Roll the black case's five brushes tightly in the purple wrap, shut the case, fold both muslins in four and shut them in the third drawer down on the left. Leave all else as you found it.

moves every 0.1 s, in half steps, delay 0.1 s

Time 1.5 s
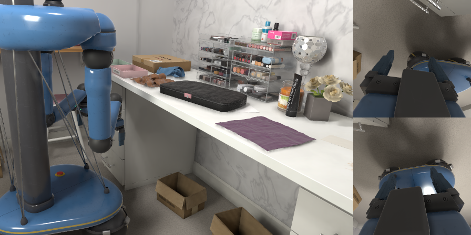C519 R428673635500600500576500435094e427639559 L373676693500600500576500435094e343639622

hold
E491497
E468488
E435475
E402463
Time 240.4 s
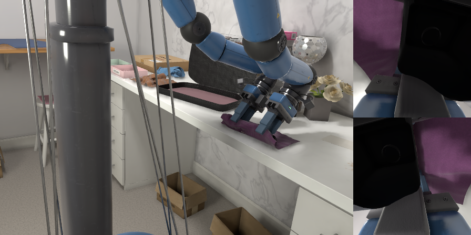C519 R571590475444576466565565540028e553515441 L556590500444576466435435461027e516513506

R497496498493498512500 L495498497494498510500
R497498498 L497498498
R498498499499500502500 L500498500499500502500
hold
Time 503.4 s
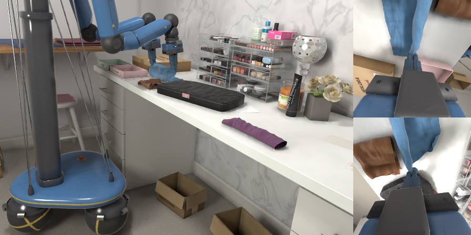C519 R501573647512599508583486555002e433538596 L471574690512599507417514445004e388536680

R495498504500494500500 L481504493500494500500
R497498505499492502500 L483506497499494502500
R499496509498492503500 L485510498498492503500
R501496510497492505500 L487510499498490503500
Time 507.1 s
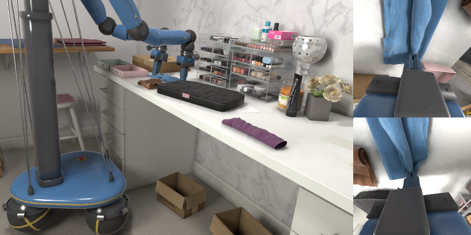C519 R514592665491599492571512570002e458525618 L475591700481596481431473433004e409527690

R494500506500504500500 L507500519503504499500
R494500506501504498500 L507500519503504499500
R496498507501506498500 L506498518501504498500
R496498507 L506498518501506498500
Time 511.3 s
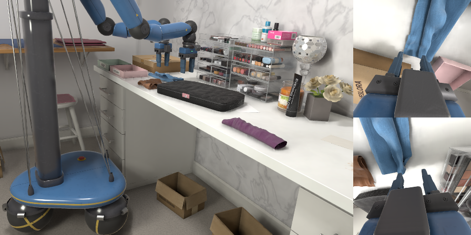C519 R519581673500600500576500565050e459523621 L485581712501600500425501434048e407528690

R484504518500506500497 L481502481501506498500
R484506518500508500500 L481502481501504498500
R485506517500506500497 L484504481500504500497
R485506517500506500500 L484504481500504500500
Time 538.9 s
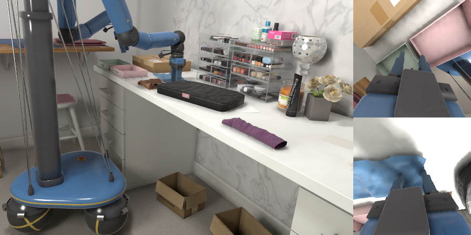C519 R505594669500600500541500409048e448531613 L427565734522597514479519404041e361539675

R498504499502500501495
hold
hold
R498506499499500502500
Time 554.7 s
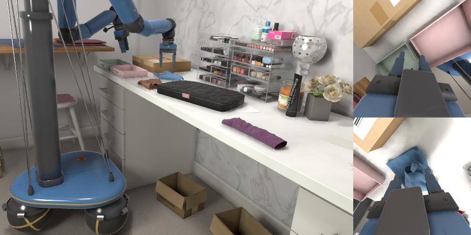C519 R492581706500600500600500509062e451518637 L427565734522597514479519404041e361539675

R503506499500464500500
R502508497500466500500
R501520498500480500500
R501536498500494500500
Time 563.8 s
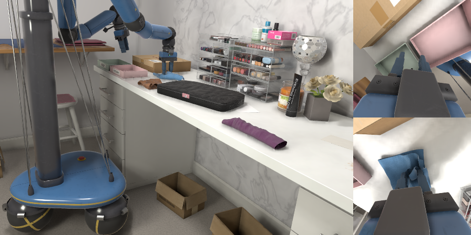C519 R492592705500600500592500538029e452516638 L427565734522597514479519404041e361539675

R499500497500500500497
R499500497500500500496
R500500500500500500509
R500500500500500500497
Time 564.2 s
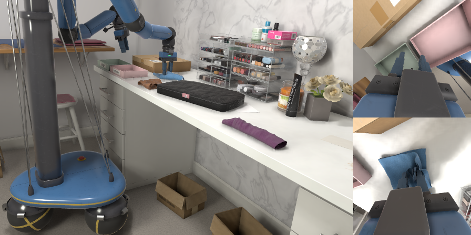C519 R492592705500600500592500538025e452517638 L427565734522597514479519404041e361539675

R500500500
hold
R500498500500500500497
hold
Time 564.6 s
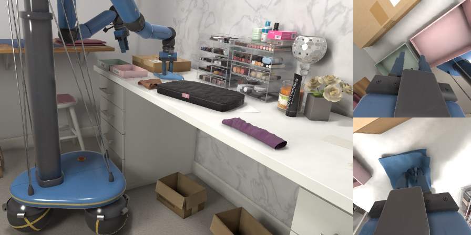C519 R492592705500600500592500538026e452517638 L427565734522597514479519404041e361539675

R500500500500500500490
R500500500500500500490
R500500500500500500497
hold
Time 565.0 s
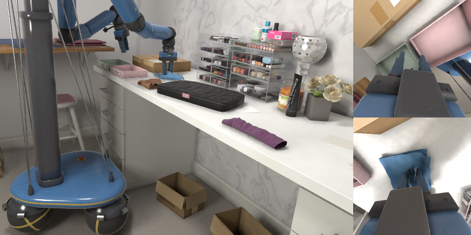C519 R492592705500600500592500538025e452516638 L427565734522597514479519404041e361539675

hold
R500498500500500500497
hold
R500500500500500500496
hold
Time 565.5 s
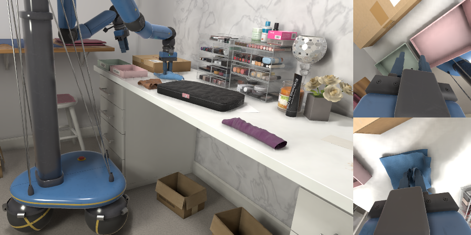C519 R492592705500600500592500538018e452516638 L427565734522597514479519404041e361539675

R500500500500500500497
hold
R500500500500500500497
hold
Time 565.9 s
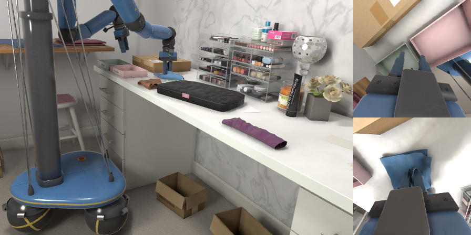C519 R492592705500600500592500538013e452516638 L427565734522597514479519404041e361539675

hold
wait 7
R499488497503500499500
R500472496
R501466494503500502497
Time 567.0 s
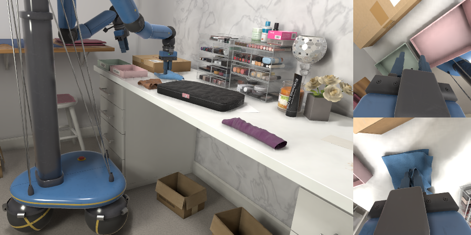C519 R492590705500600501592500538013e451517637 L427565734522597514479518404041e361539675

R501466494505500503496
R504470490505500503509
R506470487503500502500
R506472483503500502497
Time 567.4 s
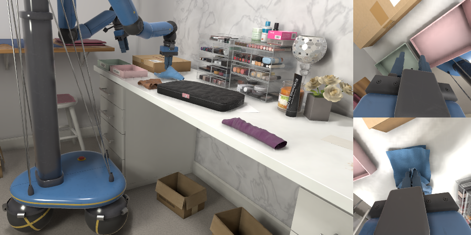C519 R493583703498600504592500538008e451520634 L427565734522597514479519404041e361539675

R505472480505500503497
R504472482505500503500
R506474483505500503500
R508478479504500505500
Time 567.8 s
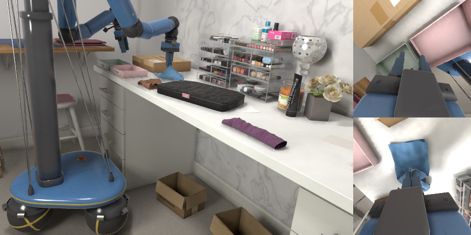C519 R494577699496600508592500538006e450523629 L427565734522597514479519404041e361539675

R507486476504500505500
R510488476507500504497
R508488475507500504500
R508488475505500503500
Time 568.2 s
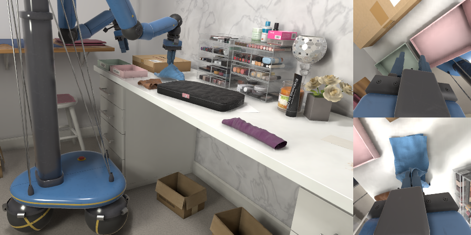C519 R496573694493599513592502538008e451525625 L427565734522597514479518404041e361539675

R510486476505500503500
R508486475505500503500
R508490475505498503500
R510496476505500503500
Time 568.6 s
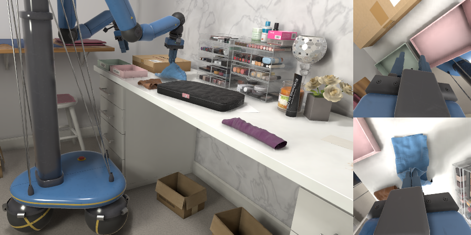C519 R498570688490598517592502539006e451527620 L427565734522597514479519404041e361539675

R508502475505500503500
R509506473505500503500
R509506473507500504500
R509508473507500504500
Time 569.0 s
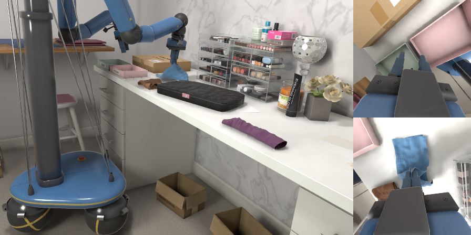C519 R500571682488597521592503539006e451529616 L427565734522597514479519404041e361539675

R509508473505500503500
R509506473505500503500
R509506473505500503500
R507512476505500503500
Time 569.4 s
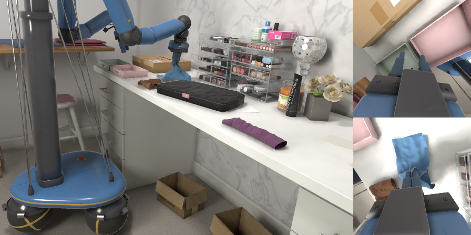C519 R502573676485595526592504539006e450531612 L427565734522597514479519404041e361539675

R508518479
R507520481503500502500
R507520481503500502500
R507520481503500502500
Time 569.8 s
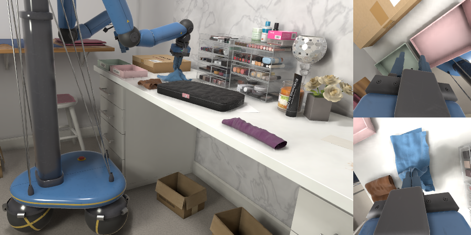C519 R504577672483594529592504539006e450532608 L427565734522597514479519404041e361539675

R507520481503500502500
R507520481503500502500
R507518481503500502500
R505520484503500502500
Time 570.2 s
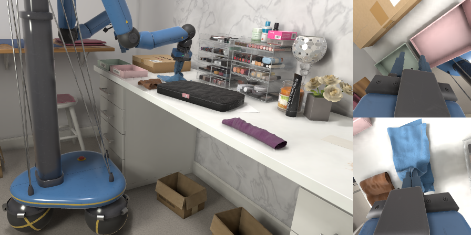C519 R506581667482593531592505539006e450532606 L427565734522597514479519404041e361539675

R503522488503500502500
R503522488
R504522490502500501500
R504522490503500502500
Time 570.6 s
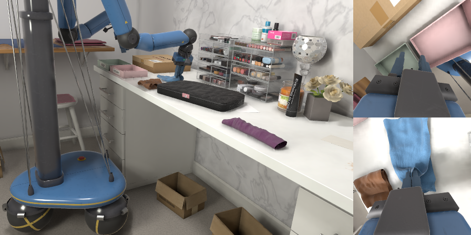C519 R507586665480592533592505539006e450533604 L427565734522597514479519404041e361539675

R504518490
R501512494
hold
hold
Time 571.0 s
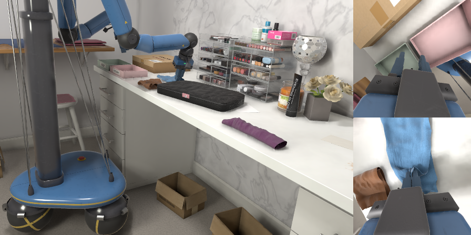C519 R507589663480592535592506539006e450533603 L427565734522597514479519404041e361539675

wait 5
R500500500500500500540
R500498500500500500540
R500498500502500501540
R500498500501500503540
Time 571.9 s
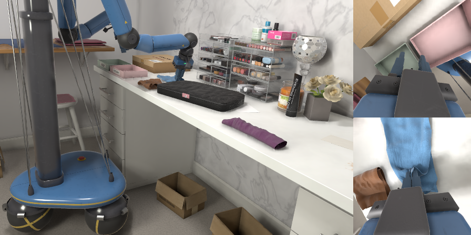C519 R507589663480591535592506539006e450533603 L427565734522597514479519404041e361539675

R500500500499500502540
R500500500500500500540
R500500500500500500540
R500496500498500499515
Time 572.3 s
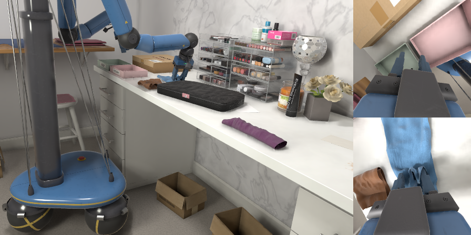C519 R507589663479591535592506539047e450533603 L427565734522597514479519404041e361539675

R503484495493500496500
R505472491490500494500
R506468490488500493500
R506468490486500492500
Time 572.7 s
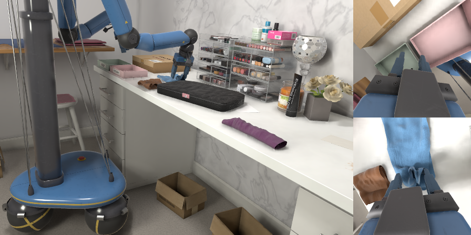C519 R508585662482594530592505539060e450533604 L427565734522597514479519404041e361539675

R506468490486500492500
R505466489486500492500
R505466489486500492500
R506470490488500493500
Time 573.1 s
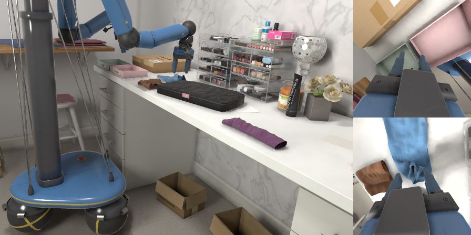C519 R509578659488597520592503539060e450533605 L427565734522597514479519404041e361539675

R505482496493500496500
hold
R500498500
hold
hold
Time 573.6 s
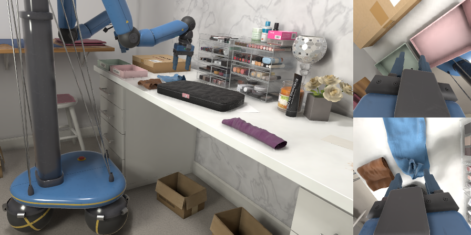C519 R510575659491598515592503538060e450532606 L427565734522597514479519404041e361539675

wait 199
B500499500
B500492500
B501479501
B501465502
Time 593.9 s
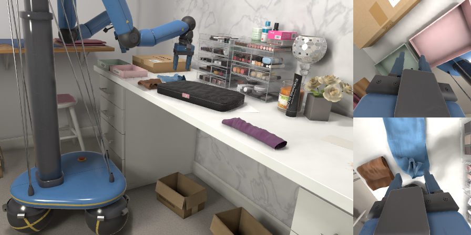C519 R511574657491598515592502538060e451532605 L428565733522597513479518404041e361539674

B501455503
B501451502
R503502495500500500500 B501454502
R499500502 B501462502
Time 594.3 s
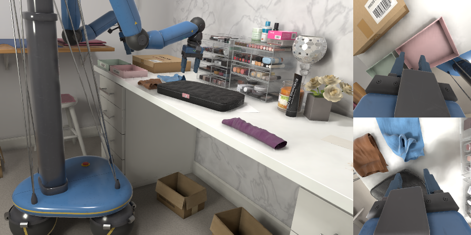C519 R522575640491598516592503539060e461532590 L439565715522597514479519404041e371539659

B501475502
B500491501
hold
hold
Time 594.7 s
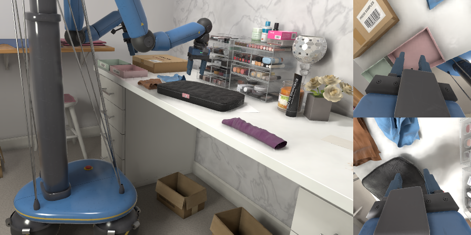C519 R527575633490598515592503539060e468532581 L443565707522597514480519404041e377539648

hold
hold
hold
hold
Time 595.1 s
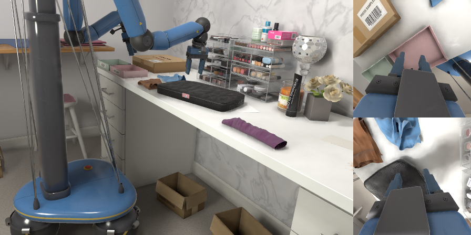C519 R526575635491598515592502539060e467532581 L442565709522597514480518404041e377539649

hold
hold
hold
R502498497498492499480 L518502490502516504496
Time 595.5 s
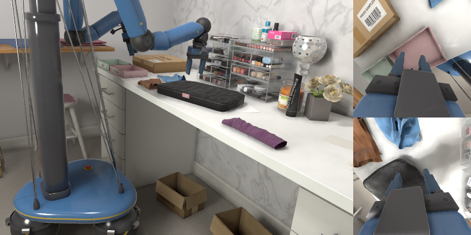C519 R526575634491598515592503539060e467532581 L443565709522597514480518404041e377539649

R505498492499484497500 L539504479503532507500
R507500493499480497500 L546504475503536507500
R504500493499480497500 L544504475506536506500
R504498493499482497500 L543506477506536506500
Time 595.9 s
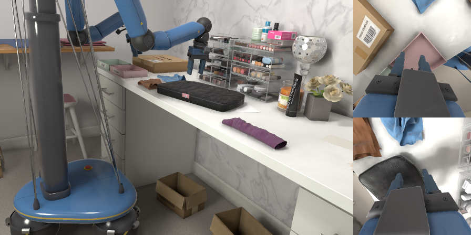C519 R528575633491599513586501550047e468532581 L450566704520597512458520411037e380539652

R504496493499482497500 L543504477503536507500
R504496493498480496500 L543504477503536507500
R504498493498480496500 L544504475504536505500
R506500494498482499500 L544504475503536507500
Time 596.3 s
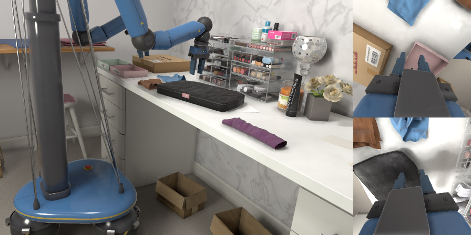C519 R528574631492599511578500562040e468532581 L460567699518598510434519427037e385539655

R507498493498482499500 L543504477503536507500
R505498492499480497500 L543504477504536505500
R504498493499480497500 L543506477504536505500
R504498493498482496500 L543504477505536508500
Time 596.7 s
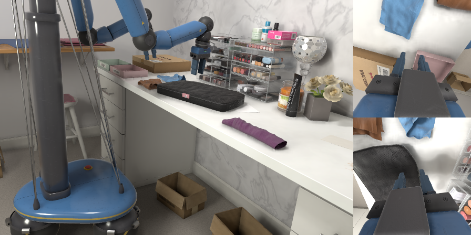C519 R530574630492599509568499573040e469531582 L470568694516598508416518449037e392539658

R504498493498482496500 L543504477505536508500
R504498493499480497500 L543504477503536507500
R507498493499480497486 L543506477503536507500
R507498493499482497500 L543508477502536504500
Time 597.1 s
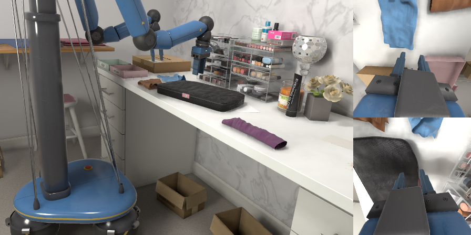C519 R531573628493600507556498583040e469531582 L480569689512599507404513475037e400537659

R504498493499482497500 L540510478501534503500
R504498493499482497500 L538510477500534504500
R504498493498480496500 L541510476500534504500
R507498493498480496500 L541512476500534504500
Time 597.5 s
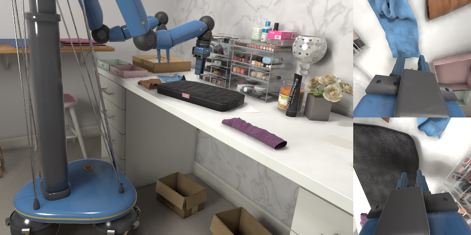C519 R532573627494600505544498590026e470531582 L489572684510599505400510502037e408535660

R507498493498482499500 L540512478500534504500
R504498493498482499500 L541512476501536503500
R504498493499480497500 L541510476501534503500
R504498493499480497500 L540510478500534504500
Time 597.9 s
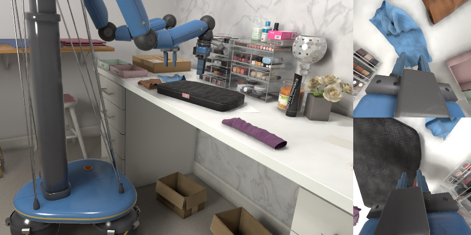C519 R533573625495600503530499595026e470531582 L498575678507600503404506529037e416532660

R506496494499482497500 L540512478500534504500
R506496494498482496500 L540512478500534504500
R507498493498482496500 L540512478500534504500
R504498493499480497500 L540510478500536504500
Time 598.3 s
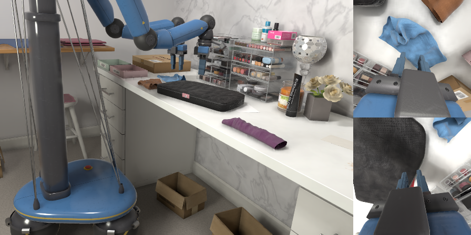C519 R535572624497600501515499599026e470531582 L507578674504600501415503553037e425527660

R504498493499480497500 L539510475500536504500
R504498493499482497500 L541510476499534502500
R506498494499484497500 L537510478499530502500
R503498495498490499500 L522506488501520503500
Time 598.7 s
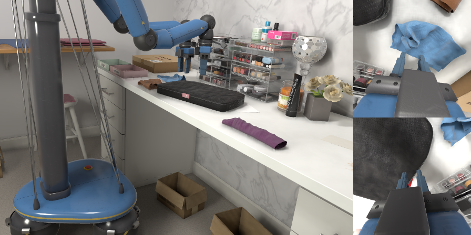C519 R536572622499600501501499600026e470531581 L516580668501600500432501574037e435521659

R501500498500496500500 L507502497
hold
hold
R508498484498498499500 L498496496502492497480
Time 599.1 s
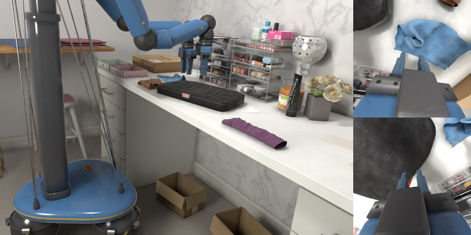C519 R536572622500600500497500600026e470531581 L518581667500600500437500577037e439518659

R518498467498496499500 L496494491507486493500
R523500460500496500500 L496492488511484493500
R524500461500496500500 L494492487510484495500
R524498461500496500500 L495492490509484494500
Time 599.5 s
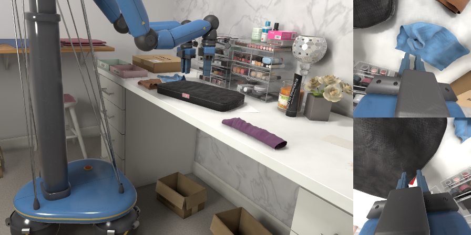C519 R540572615500600500495500600026e471531579 L517580665504600506429498571017e436521657

R523498463500496500500 L495494490509484494500
R522500462500496500500 L494492491510484495500
R522500462500496500500 L495492490510486495500
R522500462498496499500 L493494489509486494500
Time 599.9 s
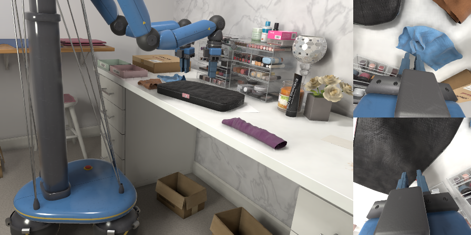C519 R546572607500600500492500600026e474531577 L516578663507599514421497561017e432523654

R521500463498496499500 L495494490510484492500
R514498478 L492498486513480491500
R504498493 L491506480515476491500
L491508480515474491500
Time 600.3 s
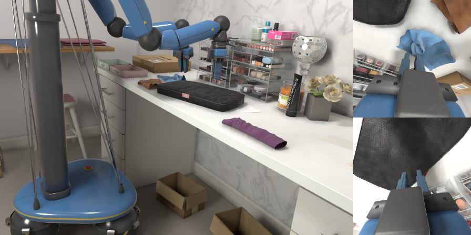C519 R549572601500600500489500599026e476530575 L515578660511596524413497549017e429525651

L491508480516474489500
L491508480516474489500
L490508482515476491500
L495504490509486494500
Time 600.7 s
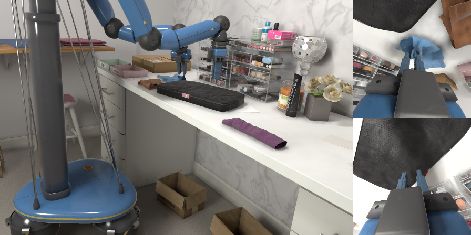C519 R549572601500600499489501599026e476530575 L513579656512592538405500531017e427527646

hold
L500500500
hold
L500500500
